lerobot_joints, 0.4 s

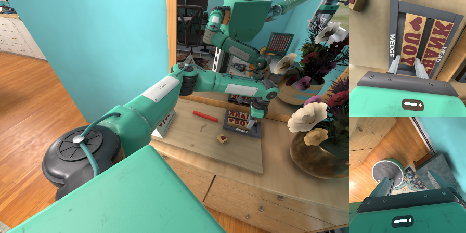R joints 22 114 -5 125 119 -91 29, 374 -439 347, 0 0 -100, 1 -100 0, 110. L joints 85 27 -97 64 90 -79 157, 746 215 57, 0 -1 -100, 87 49 -1, 41. Torso joints 546. Base. Head 50 44. Camera 120 75 611, 45 55 -70, 77 -64 0
{"right_j1.pos": 22.2, "right_j2.pos": 114.1, "right_j3.pos": -5.1, "right_j4.pos": 124.6, "right_j5.pos": 119.1, "right_j6.pos": -91.0, "right_j7.pos": 28.9, "right_grip.pos": 100, "left_j1.pos": 85.1, "left_j2.pos": 27.0, "left_j3.pos": -97.3, "left_j4.pos": 64.4, "left_j5.pos": 89.7, "left_j6.pos": -79.2, "left_j7.pos": 156.7, "left_grip.pos": 37, "t1.pos": 545.7, "forward.pos": 0.0, "left.pos": 0.0, "turn_left.pos": 0.0, "pan.pos": 50.2, "tilt.pos": 43.7}

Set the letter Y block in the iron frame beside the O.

{"right_j1.pos": 22.1, "right_j2.pos": 114.1, "right_j3.pos": -5.1, "right_j4.pos": 124.6, "right_j5.pos": 119.2, "right_j6.pos": -91.0, "right_j7.pos": 29.0, "right_grip.pos": 100, "left_j1.pos": 85.0, "left_j2.pos": 27.0, "left_j3.pos": -97.1, "left_j4.pos": 64.0, "left_j5.pos": 89.8, "left_j6.pos": -79.2, "left_j7.pos": 156.3, "left_grip.pos": 51, "t1.pos": 545.7, "forward.pos": -0.2, "left.pos": -0.1, "turn_left.pos": 0.0, "pan.pos": 50.2, "tilt.pos": 43.7}
